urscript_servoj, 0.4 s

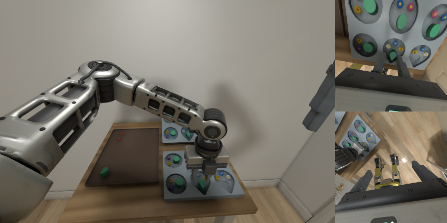R joints 140 37 -102 102 -47 101 -115, 344 -138 334, 0 0 -100, 0 -100 0, 110. L joints 104 23 -110 107 98 -72 109, 391 54 50, 0 0 -100, 48 -87 0, 32. Torso joints 331. Base. Camera 121 40 431, 78 39 -49, 44 -90 0
servoj([2.4516, 0.6466, -1.7763, 1.7816, -0.8205, 1.7598, -2.0071]) # right
rq_move(0) # right
servoj([1.8073, 0.4055, -1.9281, 1.8684, 1.7065, -1.2593, 1.9088]) # left
rq_move(181) # left
set_torso([0.331])
set_base([0.000, 0.000, 0.0000])

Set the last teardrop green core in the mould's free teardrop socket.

servoj([2.4509, 0.6471, -1.7768, 1.7825, -0.8212, 1.7589, -2.0071]) # right
servoj([1.8940, 0.6655, -1.9521, 2.0801, 1.7080, -1.2935, 1.7010]) # left
set_base([0.000, 0.000, -0.0003])
